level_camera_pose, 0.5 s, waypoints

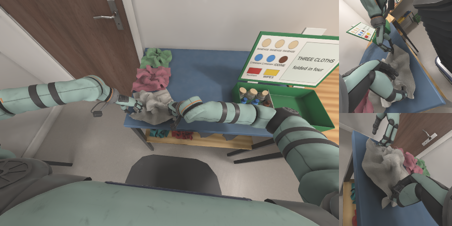R 13 498 254, 1 100 -2, -52 2 86, 0, tips 12 38 102, 18 44 104, 5 45 104. L -178 477 263, -1 100 0, -98 -1 -19, 40, tips 13 -13 104, 18 -66 105, 4 -66 105. Base. Head 6 54. Camera 1341, -1 88 47, 100 1 0
R503624313501600498448502586000t500500500i500500500m500500500 L455619316499600500402499481040t500500500i500500500m500500500 B500500500 E500500

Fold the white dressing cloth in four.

R503625313501600498448502586001t505523486i497482490m499493497 L456620314499600500400499492021t501483498i500513499m500508499 B500501500
